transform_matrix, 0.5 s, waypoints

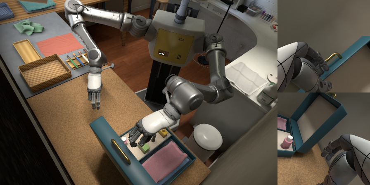R 604 -304 195, 26 7 -96, 93 26 27, 69, tips 12 8 134, 26 94 136, 7 94 135, -11 43 72. L 841 -36 382, 26 -19 -95, -69 65 -32, 24, tips 15 -30 134, 26 -70 135, 7 -70 135, -11 -43 71. Base. Camera 1165 -20 1016, -64 -9 -76, -26 96 11
right matrix: -0.274 0.926 0.259 0.604 0.962 0.264 0.072 -0.304 -0.001 0.269 -0.963 0.195; gripper: 0.069; thumb: 0.012 0.008 0.134; index: 0.026 0.094 0.136; middle: 0.007 0.094 0.135; ring: -0.011 0.043 0.072
left matrix: -0.679 -0.686 0.261 0.841 -0.733 0.652 -0.192 -0.036 -0.039 -0.322 -0.946 0.382; gripper: 0.024; thumb: 0.015 -0.030 0.134; index: 0.026 -0.070 0.135; middle: 0.007 -0.070 0.135; ring: -0.011 -0.043 0.071
base: 0.000 0.000 0.000

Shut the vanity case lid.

right matrix: -0.251 0.934 0.253 0.594 0.968 0.243 0.062 -0.325 -0.004 0.260 -0.965 0.185; gripper: 0.070; thumb: 0.011 0.008 0.134; ring: -0.011 0.043 0.071
left matrix: -0.578 -0.745 0.332 0.878 -0.816 0.529 -0.234 -0.081 -0.001 -0.406 -0.914 0.410
